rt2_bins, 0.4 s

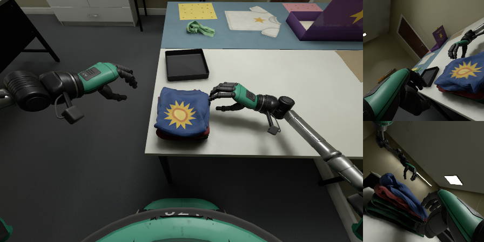R 487 -128 850, 21 78 -58, 16 56 81, 43, tips 15 18 124, 21 76 126, 4 76 125, -13 76 122, -28 79 109. L 455 165 950, 33 -29 -90, -67 59 -44, 31, tips 15 -24 124, 21 -70 125, 4 -70 125, -12 -70 121, -28 -72 109. Base. Head 0 51. Camera 121 0 1298, 54 0 -84, 0 -100 0

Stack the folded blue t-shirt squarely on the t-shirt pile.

0 131 143 127 128 128 128 140 128 128 128 128 128 128 128 128 128 128 128 128 128 128 128 128 128 128 128 128 128 172 128 128 128 128 128 128 128 128 128 128 128 128 128 128 128 128 128 128 128 128
